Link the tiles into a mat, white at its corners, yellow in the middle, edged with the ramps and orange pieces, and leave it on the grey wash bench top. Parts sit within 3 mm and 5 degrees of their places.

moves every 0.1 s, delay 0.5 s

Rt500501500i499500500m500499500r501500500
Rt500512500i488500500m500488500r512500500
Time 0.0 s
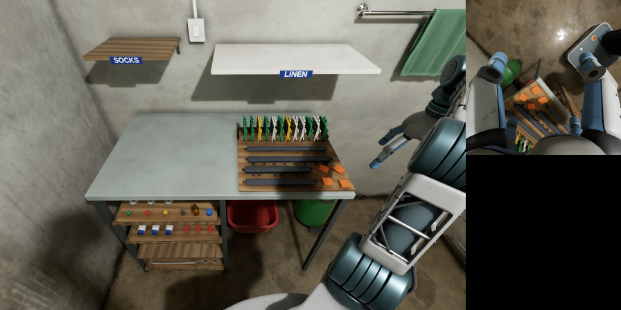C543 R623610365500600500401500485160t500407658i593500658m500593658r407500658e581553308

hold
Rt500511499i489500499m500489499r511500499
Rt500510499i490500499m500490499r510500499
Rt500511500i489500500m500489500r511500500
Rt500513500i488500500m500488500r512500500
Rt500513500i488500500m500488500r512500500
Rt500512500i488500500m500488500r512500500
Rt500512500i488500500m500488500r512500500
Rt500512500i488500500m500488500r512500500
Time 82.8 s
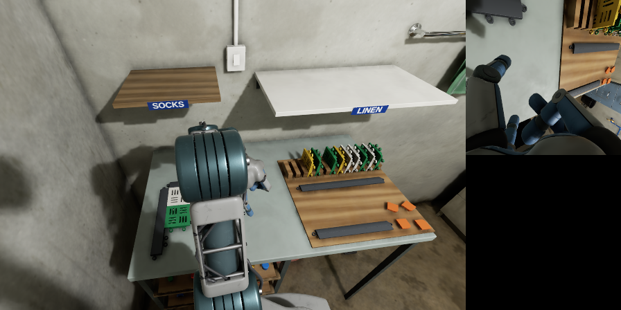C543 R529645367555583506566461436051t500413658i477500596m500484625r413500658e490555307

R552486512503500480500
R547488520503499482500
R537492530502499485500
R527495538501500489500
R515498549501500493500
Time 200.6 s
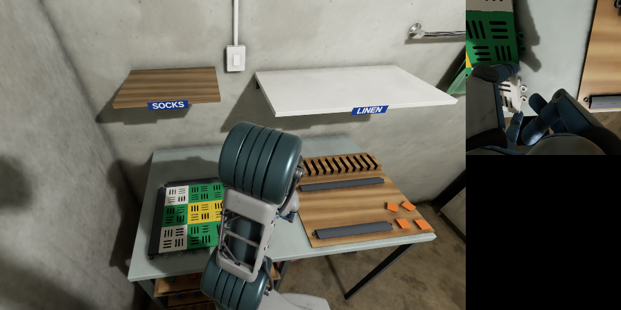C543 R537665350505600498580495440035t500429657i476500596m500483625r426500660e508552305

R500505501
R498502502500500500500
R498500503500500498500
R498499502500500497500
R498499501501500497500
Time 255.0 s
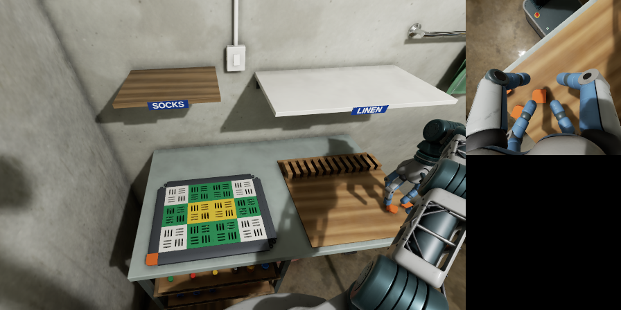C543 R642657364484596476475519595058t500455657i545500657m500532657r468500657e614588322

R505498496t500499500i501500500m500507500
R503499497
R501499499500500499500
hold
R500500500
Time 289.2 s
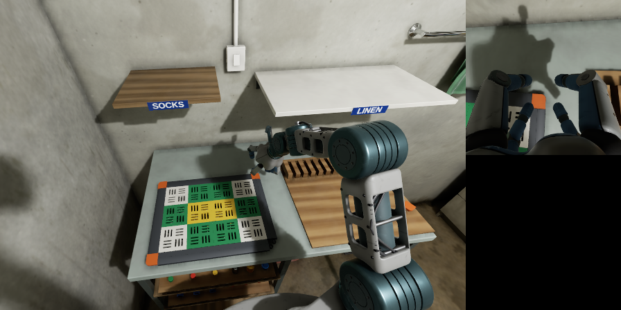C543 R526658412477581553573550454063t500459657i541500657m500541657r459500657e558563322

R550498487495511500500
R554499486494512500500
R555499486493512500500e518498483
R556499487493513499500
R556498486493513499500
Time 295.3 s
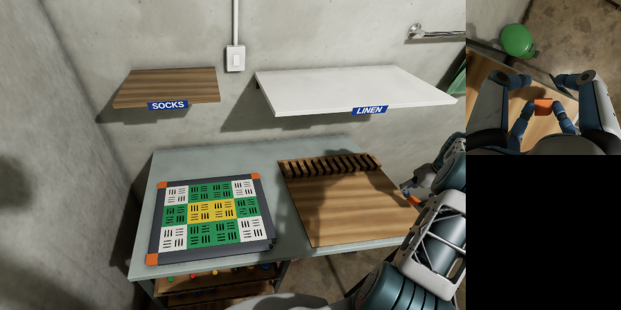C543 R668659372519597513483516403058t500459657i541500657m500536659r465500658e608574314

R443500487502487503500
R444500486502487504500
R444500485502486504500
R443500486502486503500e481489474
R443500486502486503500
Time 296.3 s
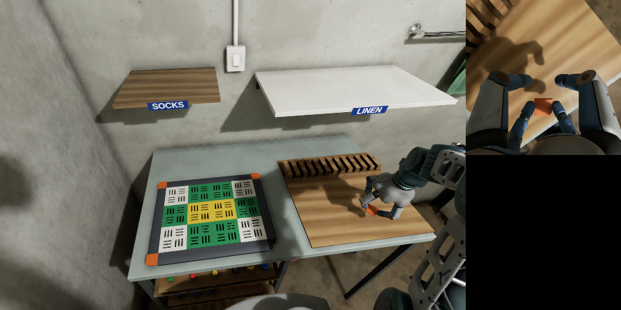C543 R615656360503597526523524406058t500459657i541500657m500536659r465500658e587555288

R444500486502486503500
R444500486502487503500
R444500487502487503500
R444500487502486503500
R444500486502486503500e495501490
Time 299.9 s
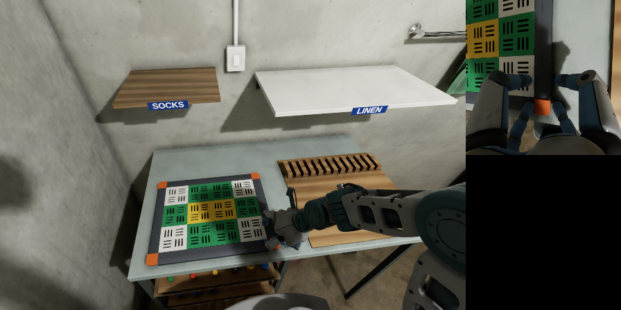C543 R533670340472591529571541442061t500459657i541500657m500539658r461500657e567553281

R500495500
R500491500
R502491500500500498500
R504495500500500496500
R506497500501500493500
R507499500501500491500
R508500500501500491500
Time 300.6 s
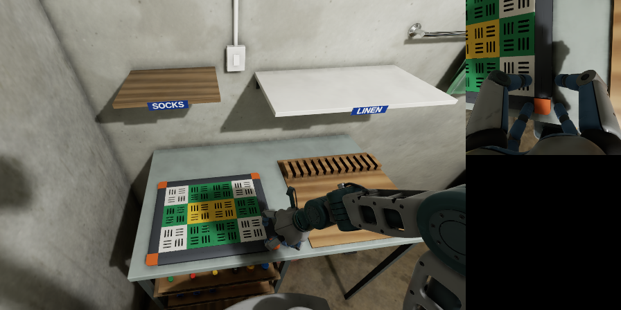C543 R533668340472591529571541442065t500459657i541500657m500543658r459500658e568553279

R507500500501500492500
R506503499501500493500
R504506500501500495500
R501507501
R499506501
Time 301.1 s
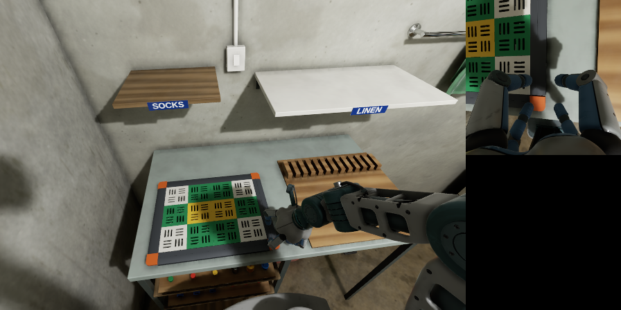C543 R536666341483594530575533443065t500459657i541500657m500543658r459500658e567552277

hold
hold
Rr499500500
hold
hold
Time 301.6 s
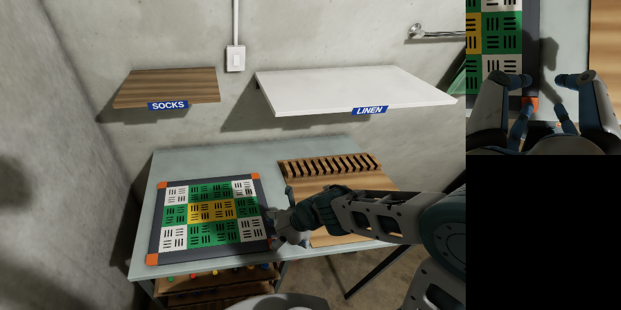C543 R538669341489594531577528443065t500459657i541500657m500543658r460500658e565552278

R500493500t500488500i512500500m500510499r485500500
R500486500t500487500i513500500m500511499r481500500
R498481500500500502500r486500500
R496481500499500505500t500495500m500505500r495500500
R496481501498500509500
R497480501498500510500
R504477502499500510500
R511473502499499508500
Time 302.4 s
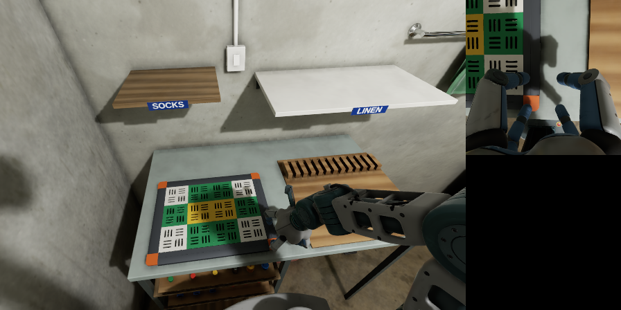C543 R538665340489594531577528443084t500448657i551500657m500551657r447500657e567551275

R521469503500499505500
R529466504500500503500
R530469504
R526474504
R519481503
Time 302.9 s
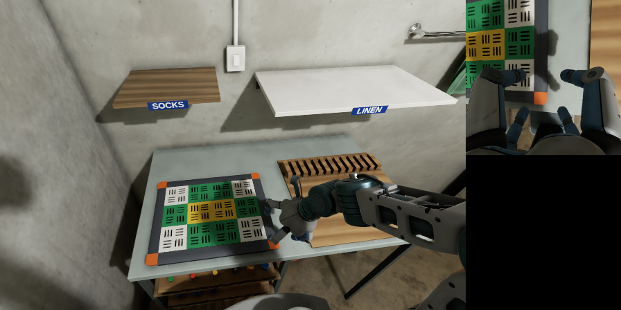C543 R538654341475592529572538442090t500446658i554500657m500554657r445500657e572550267

R513488502
R507494501
hold
hold
hold
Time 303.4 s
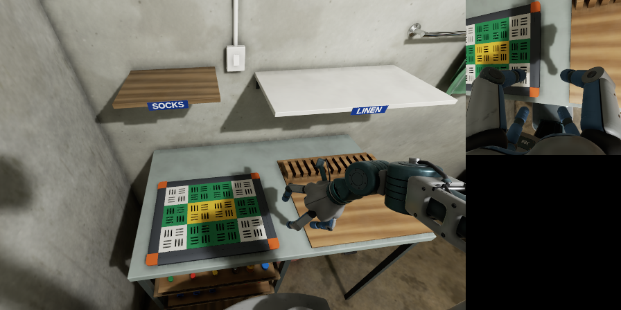C543 R551639343471591529571541443090t500446658i554500657m500554657r445500657e574549259

hold
hold
hold
hold
hold
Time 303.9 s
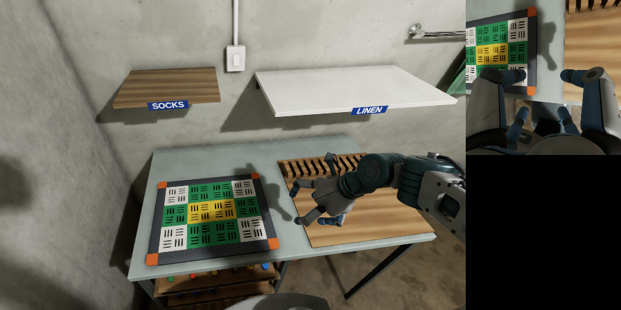C543 R553636343471591529571541443090t500446658i554500657m500554657r445500657e574549259

hold
hold
hold
hold
hold
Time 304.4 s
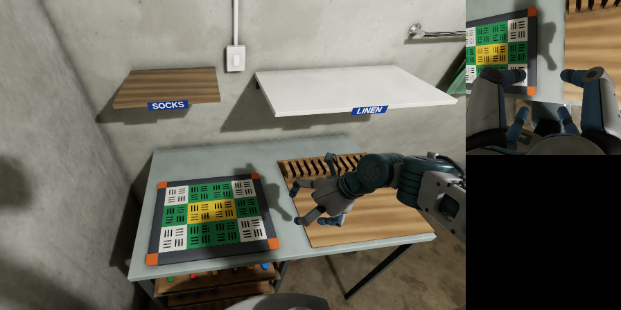C543 R553636343471591529571541443090t500446658i554500657m500554657r445500657e574549259

done
